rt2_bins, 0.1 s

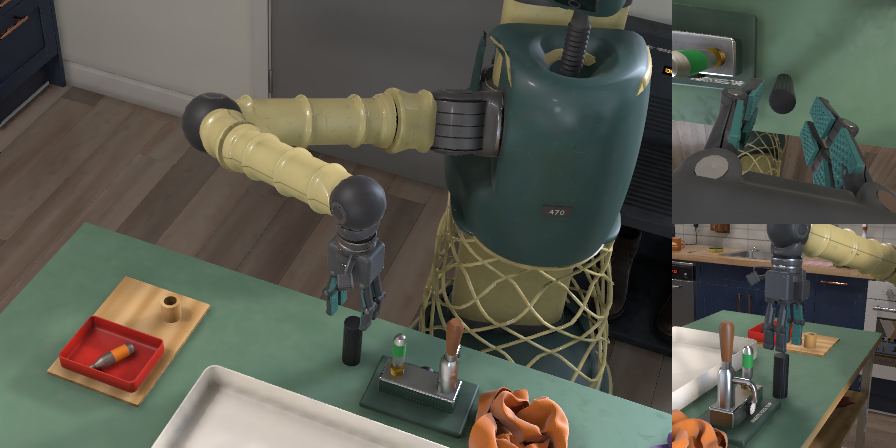R 633 -404 991, 0 1 -100, -48 -88 -1, 53. Camera 1939 -402 2323, -75 -2 -66, -6 100 4

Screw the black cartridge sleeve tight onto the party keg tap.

0 128 129 120 128 128 128 134
